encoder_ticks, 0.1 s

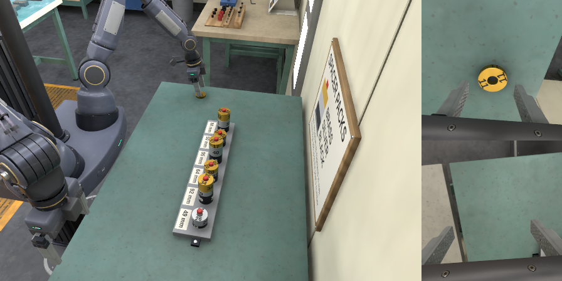R joints 17 -4 -12 103 -19 72 -24, 311 -431 1063, 0 0 -100, 0 100 0, 110. L joints 28 21 -6 108 -15 31 -23, 409 429 888, 20 0 -98, -1 100 0, 65. Torso joints 511. Base. Camera 670 -738 1666, -13 73 -67, 98 19 1
2236,2004,1915,3216,1828,2871,1778,110,2370,2283,1980,3282,1877,2396,1783,65,511,0,0,2048

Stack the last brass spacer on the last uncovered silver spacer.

2236,2004,1915,3216,1828,2871,1778,110,2380,2316,1976,3288,1875,2355,1781,56,511,0,0,2048
